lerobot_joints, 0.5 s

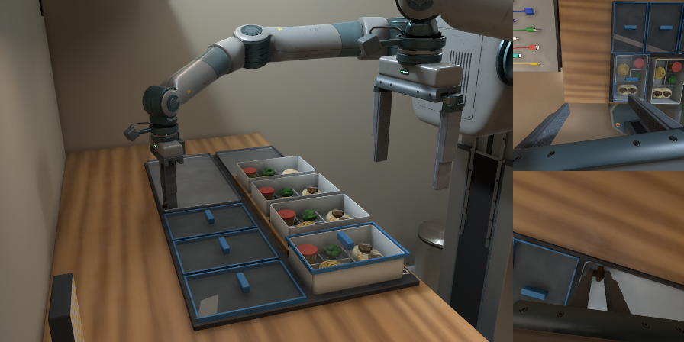R joints 91 21 -112 53 -76 73 29, 783 -237 871, 0 0 -100, 1 -100 0, 25. L joints 107 58 -89 108 -77 101 -129, 552 349 1115, 0 0 -100, 0 -100 0, 128. Torso joints 715. Base. Camera 1098 928 1399, -40 -84 -35, -90 44 -2
{"right_j1.pos": 90.8, "right_j2.pos": 21.5, "right_j3.pos": -112.4, "right_j4.pos": 52.9, "right_j5.pos": -75.8, "right_j6.pos": 72.8, "right_j7.pos": 28.7, "right_grip.pos": 20, "left_j1.pos": 106.5, "left_j2.pos": 57.8, "left_j3.pos": -89.3, "left_j4.pos": 107.7, "left_j5.pos": -77.1, "left_j6.pos": 101.0, "left_j7.pos": -128.7, "left_grip.pos": 100, "t1.pos": 715.4, "forward.pos": 0.0, "left.pos": 0.0, "turn_left.pos": 0.0}

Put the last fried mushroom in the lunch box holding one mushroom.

{"right_j1.pos": 93.0, "right_j2.pos": 23.2, "right_j3.pos": -112.4, "right_j4.pos": 57.2, "right_j5.pos": -76.1, "right_j6.pos": 73.7, "right_j7.pos": 29.1, "right_grip.pos": 19, "left_j1.pos": 106.5, "left_j2.pos": 57.8, "left_j3.pos": -89.3, "left_j4.pos": 107.7, "left_j5.pos": -77.1, "left_j6.pos": 101.0, "left_j7.pos": -128.7, "left_grip.pos": 100, "t1.pos": 715.5, "forward.pos": 0.0, "left.pos": -0.1, "turn_left.pos": 0.0}
